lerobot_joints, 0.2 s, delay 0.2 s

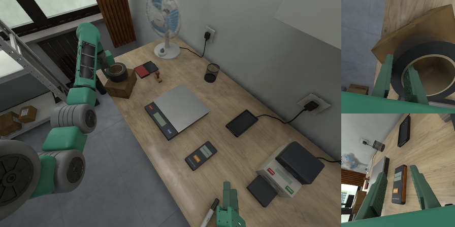R joints -8 -68 64 91 69 -38 170, 431 -59 340, 75 58 -31, 26 -69 -67, 45. L joints 60 12 57 37 51 -136 81, 283 729 341, 0 -1 -100, 100 0 0, 20. Torso joints 376. Base. Head 55 60. Camera 238 54 917, 29 41 -87, 82 -57 0
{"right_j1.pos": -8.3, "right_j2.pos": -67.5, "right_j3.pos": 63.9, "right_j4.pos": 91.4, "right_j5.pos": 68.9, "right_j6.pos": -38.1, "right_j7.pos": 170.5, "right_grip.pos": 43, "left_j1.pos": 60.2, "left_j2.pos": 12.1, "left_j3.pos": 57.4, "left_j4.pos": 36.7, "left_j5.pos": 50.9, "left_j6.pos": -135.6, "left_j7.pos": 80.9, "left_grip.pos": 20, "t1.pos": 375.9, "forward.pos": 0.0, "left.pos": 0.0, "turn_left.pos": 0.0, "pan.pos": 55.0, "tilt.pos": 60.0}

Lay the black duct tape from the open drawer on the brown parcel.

{"right_j1.pos": -8.4, "right_j2.pos": -67.5, "right_j3.pos": 63.8, "right_j4.pos": 91.4, "right_j5.pos": 68.9, "right_j6.pos": -38.1, "right_j7.pos": 170.5, "right_grip.pos": 43, "left_j1.pos": 60.2, "left_j2.pos": 11.3, "left_j3.pos": 54.7, "left_j4.pos": 38.2, "left_j5.pos": 48.0, "left_j6.pos": -131.3, "left_j7.pos": 77.9, "left_grip.pos": 1, "t1.pos": 376.0, "forward.pos": 0.0, "left.pos": 0.0, "turn_left.pos": 0.0, "pan.pos": 55.0, "tilt.pos": 60.0}
